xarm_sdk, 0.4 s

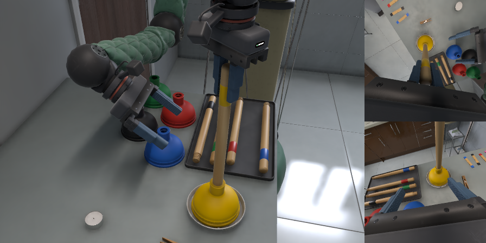R 832 -103 171, -3 80 -59, 100 4 0, 110. L 889 21 319, -1 0 -100, -59 -80 0, 21. Camera 1382 82 632, -76 -22 -61, -27 96 0
right.set_servo_cartesian([831.7, -103.3, 171.5, 180.0, -53.6, 92.3])
right.set_gripper_position(850)
left.set_servo_cartesian([889.5, 21.3, 318.8, 180.0, 0.4, -36.4])
left.set_gripper_position(165)

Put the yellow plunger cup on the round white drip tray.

left.set_servo_cartesian([889.0, 21.0, 318.6, 180.0, 0.4, -36.4])
left.set_gripper_position(428)
